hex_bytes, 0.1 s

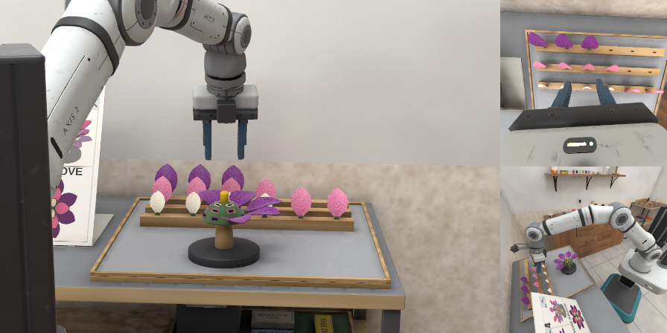R -42 323 1457, -1 97 26, 100 -1 9, 47. Camera 464, 0 23 97, 100 -1 0

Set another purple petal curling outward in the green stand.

87382A8BD7C990885D92B
